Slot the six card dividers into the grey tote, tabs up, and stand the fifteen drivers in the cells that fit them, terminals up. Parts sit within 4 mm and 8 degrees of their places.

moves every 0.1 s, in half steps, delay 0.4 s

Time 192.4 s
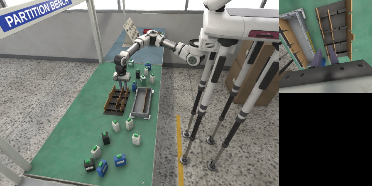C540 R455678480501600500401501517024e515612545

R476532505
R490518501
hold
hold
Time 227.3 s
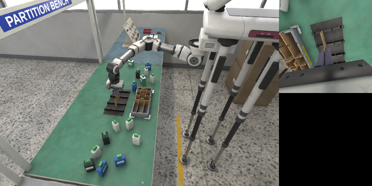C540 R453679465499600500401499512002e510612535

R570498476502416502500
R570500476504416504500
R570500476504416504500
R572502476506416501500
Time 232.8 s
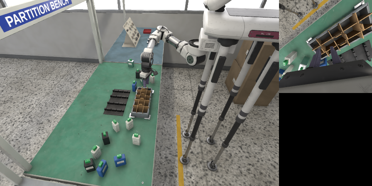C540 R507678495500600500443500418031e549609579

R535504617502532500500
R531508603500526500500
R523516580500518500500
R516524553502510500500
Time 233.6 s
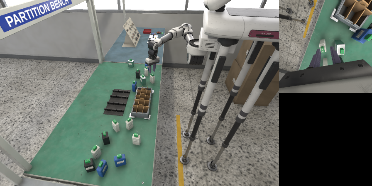C540 R520681541499600499412499452031e596612591

hold
R498512502500498500500
R496524504
R496534504
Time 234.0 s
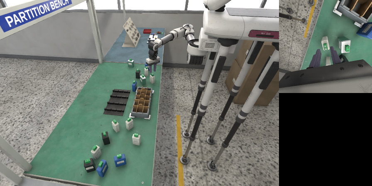C540 R521683543500600500412500453031e597613591

R498534502
R500528502
R502520500500500500469
R500510500
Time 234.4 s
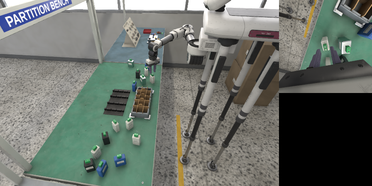C540 R520687544500600500412500452031e596615592

hold
hold
R500500500
hold
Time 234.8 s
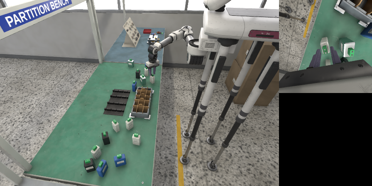C540 R521691544500600500412500452031e595617592

R500496500
R500478500
R500452500
R500422500
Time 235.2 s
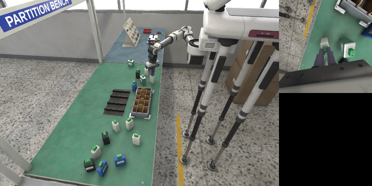C540 R520692544500600500412500452012e595617592

R500402498
R493392475500508500500
R488396447500520500500
R480428408500540500500
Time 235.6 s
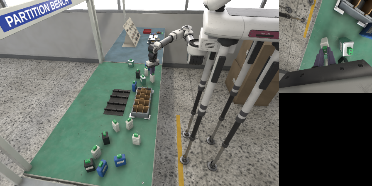C540 R520685544500600500412500452012e597613591

R475464380500556500500e391466481
R471490364500566500500e365488478
R472500368498566500500e360502471
R476512386498554500500e376504465
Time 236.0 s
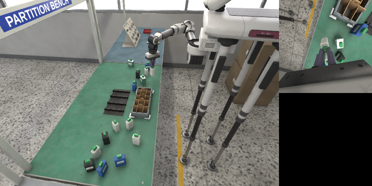C540 R519664537500600500408500460012e591600588

R482526407498540500500e394524469
R488538443500522500500e428532482
R493540475
R499526494
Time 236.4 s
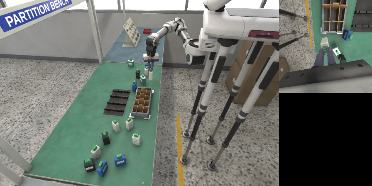C540 R513662511500600500400500503012e564599583

R502510498
hold
hold
R498512502
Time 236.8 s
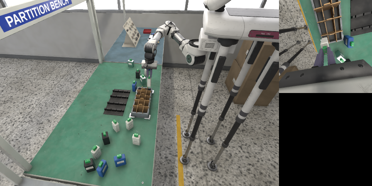C540 R511669500501600500401501516012e554604580

R498524504
R500530504
R500528502
R500530500
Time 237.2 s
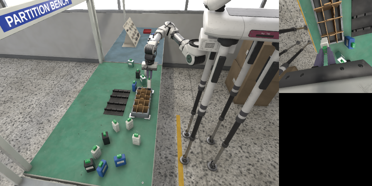C540 R511670500500600500401500516012e554604580

R500532500
R500540500
R500546500
R500548500
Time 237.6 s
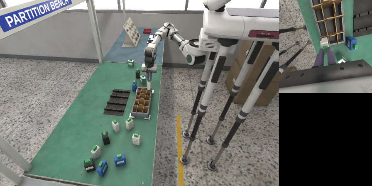C540 R511677501500600500401500516012e553607580

R500542498
R502532500
R500522500498500500519
R500510500
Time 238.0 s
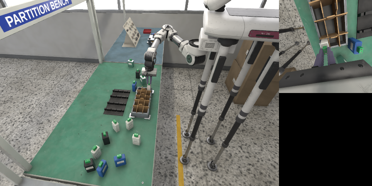C540 R511686501501600500401500516012e551611580

hold
R500502500
hold
hold
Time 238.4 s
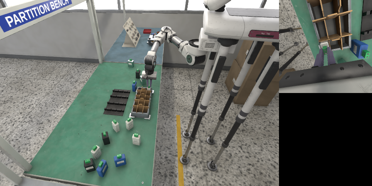C540 R511691501500600500401500516018e550613581

R500496500
R498476502
R497454508
R488442537502502500500
R475444569502504500500
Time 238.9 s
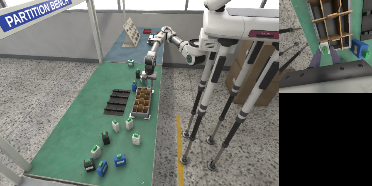C540 R511691501500600499401500516031e550613581

R463464605500506500500
R455484625500508500500
R452498636500508500500
R452500636500508500500
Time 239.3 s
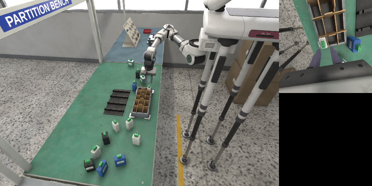C540 R509680508500600500402500517031e557608583

R452502636502508500500
R454502634502508500500
R458506619502508502500
R465512602
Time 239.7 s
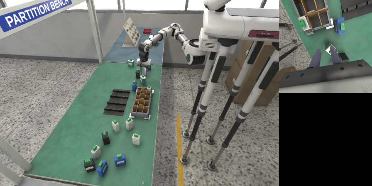C540 R499678534500600499403500523031e572610588

R473520571
R483526544500502500500
R492520517
hold
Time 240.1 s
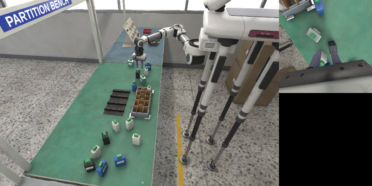C540 R491680561500600500404500528031e576613590

R500502500
hold
hold
R496510502502498500500
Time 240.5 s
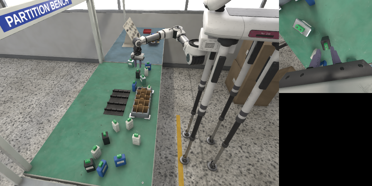C540 R489683564500600499404500528031e576615590

R494522505502496500500
R496534504
R500538502
R500532500
R500520498500500500469
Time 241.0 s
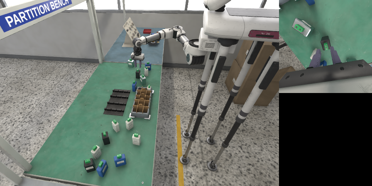C540 R489684565500600500404500528031e575616590

R500510500
hold
hold
R500500500
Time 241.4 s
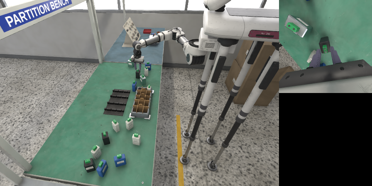C540 R488691565500600500404500527031e574619590

hold
R500496500
R500480500e506498501
R500456500
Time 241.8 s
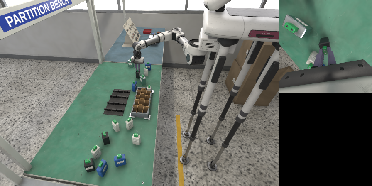C540 R489692565500600500404500527012e574619591

R500430500
R500410498
R502394486
R506392465
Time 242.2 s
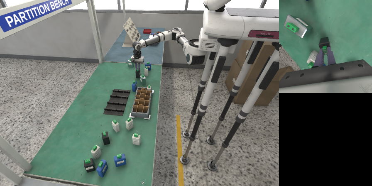C540 R489688565500600500404500527012e575619591

R515418430500498500500
R521450397500494500500
R527480376498492500500
R527492372498494500500
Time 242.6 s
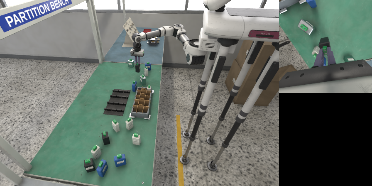C540 R489668562500600500404500527012e576608589

R528500370498494498500
R526500370500492498500
R527502372500492500500
R525502381
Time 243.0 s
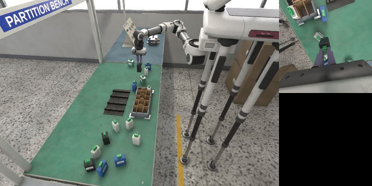C540 R494662539499600500403499523012e572603586

R521514399498496500500
R516528422498496500500
R509538453
R506538479
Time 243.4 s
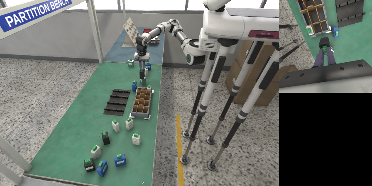C540 R499662514500600501402500518012e560599581

R501524494
hold
hold
hold
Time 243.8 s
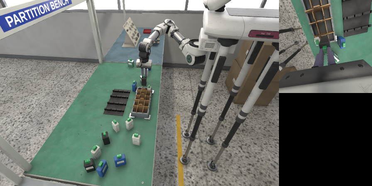C540 R502669503500600500401500517012e552600577

R502510500
R502522500
R502530500
R500530500
R500530500
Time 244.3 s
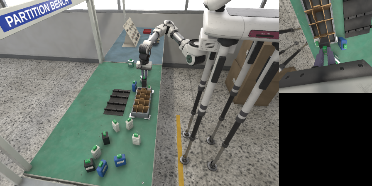C540 R502670502500600500401500517012e551601577

R500532500
R500538500
R500546500
R500548500
